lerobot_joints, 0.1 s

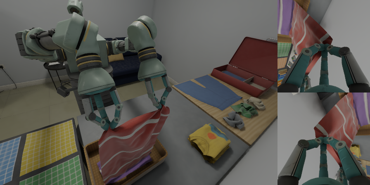R joints 114 6 -97 40 -118 89 68, 758 -96 1227, 60 0 -80, -40 87 -30, 0, tips 0 -6 145, 3 3 147, -10 5 146. L joints 110 4 -82 37 -135 96 64, 758 84 1227, 59 0 -81, 41 86 30, 0, tips 0 8 146, 5 -1 147, -9 -3 147. Torso joints 367. Base. Camera 955 -147 1492, -64 46 -61, 53 84 8
{"right_j1.pos": 114.1, "right_j2.pos": 6.0, "right_j3.pos": -97.1, "right_j4.pos": 39.8, "right_j5.pos": -117.9, "right_j6.pos": 89.1, "right_j7.pos": 68.5, "right_grip.pos": 0, "right_thumb_x.pos": 0.0, "right_thumb_y.pos": -6.0, "right_thumb_z.pos": 145.0, "right_index_x.pos": 3.4, "right_index_y.pos": 2.6, "right_index_z.pos": 146.6, "right_middle_x.pos": -10.5, "right_middle_y.pos": 4.9, "right_middle_z.pos": 146.2, "left_j1.pos": 109.7, "left_j2.pos": 3.8, "left_j3.pos": -82.3, "left_j4.pos": 37.3, "left_j5.pos": -134.7, "left_j6.pos": 96.5, "left_j7.pos": 64.2, "left_grip.pos": 0, "left_thumb_x.pos": 0.0, "left_thumb_y.pos": 7.9, "left_thumb_z.pos": 146.0, "left_index_x.pos": 4.8, "left_index_y.pos": -1.1, "left_index_z.pos": 146.8, "left_middle_x.pos": -8.9, "left_middle_y.pos": -2.6, "left_middle_z.pos": 146.7, "t1.pos": 366.8, "forward.pos": 0.0, "left.pos": 0.0, "turn_left.pos": 0.0}

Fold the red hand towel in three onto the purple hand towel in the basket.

{"right_j1.pos": 112.6, "right_j2.pos": 4.6, "right_j3.pos": -97.0, "right_j4.pos": 36.6, "right_j5.pos": -118.5, "right_j6.pos": 86.7, "right_j7.pos": 68.4, "right_grip.pos": 28, "right_thumb_x.pos": 0.0, "right_thumb_y.pos": 20.5, "right_thumb_z.pos": 124.9, "right_index_x.pos": -30.5, "right_index_y.pos": -17.9, "right_index_z.pos": 111.0, "right_middle_x.pos": 24.8, "right_middle_y.pos": -14.7, "right_middle_z.pos": 113.5, "left_j1.pos": 108.5, "left_j2.pos": 2.6, "left_j3.pos": -81.7, "left_j4.pos": 34.6, "left_j5.pos": -135.1, "left_j6.pos": 93.3, "left_j7.pos": 64.8, "left_grip.pos": 30, "left_thumb_x.pos": 0.0, "left_thumb_y.pos": -20.3, "left_thumb_z.pos": 125.8, "left_index_x.pos": -31.6, "left_index_y.pos": 18.1, "left_index_z.pos": 111.1, "left_middle_x.pos": 28.3, "left_middle_y.pos": 16.1, "left_middle_z.pos": 112.2, "t1.pos": 366.8, "forward.pos": 0.0, "left.pos": 0.0, "turn_left.pos": 0.0}
